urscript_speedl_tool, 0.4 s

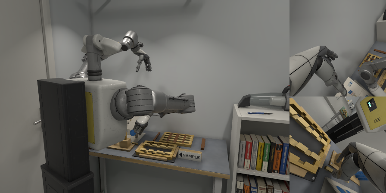R -45 527 1303, -34 93 15, -47 -3 -88, 17, tips 15 27 134, 16 74 136, 7 47 80, -11 43 71. L -6 101 1414, 0 100 0, -65 0 -76, 104, tips 9 10 133, 25 -112 135, 6 -113 135, -11 -113 131. Base. Camera 602, 0 20 98, 100 1 0

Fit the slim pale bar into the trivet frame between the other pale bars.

speedl(in_tool([0.025, -0.003, 0.055, -0.09, -0.06, -0.26]), a=5) # right
rq_move(214) # right
set_thumb([0.000, 0.000, 0.000]) # right
set_index([0.000, 0.000, 0.000]) # right
set_middle([0.000, 0.000, 0.000]) # right
set_ring([0.000, 0.000, 0.000]) # right
speedl(in_tool([0.000, 0.000, 0.000, 0.00, 0.00, 0.00]), a=5) # left
rq_move(0) # left
set_thumb([0.000, 0.000, 0.000]) # left
set_index([0.000, 0.000, 0.000]) # left
set_middle([0.000, 0.000, 0.000]) # left
set_ring([0.000, 0.000, 0.000]) # left
set_base([0.000, 0.000, 0.000])
